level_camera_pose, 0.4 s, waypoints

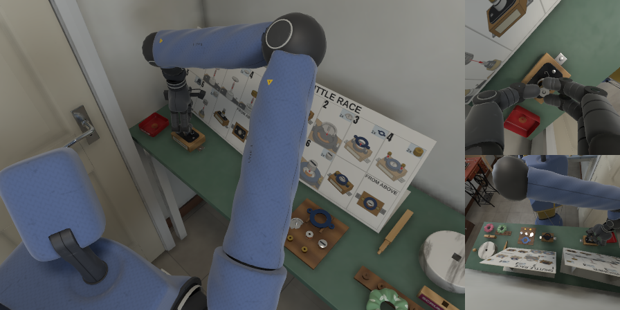R -217 861 883, 0 100 0, -12 0 -99, 4, tips 0 -16 159, 15 9 160, -15 13 160. Base. Camera 930, -5 76 65, 100 6 0
R446715471500600500488500401004t500500500i500500500m500500500 B500500500

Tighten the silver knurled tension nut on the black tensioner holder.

R446715471500600500420500440000t500505498i500497499m500495498
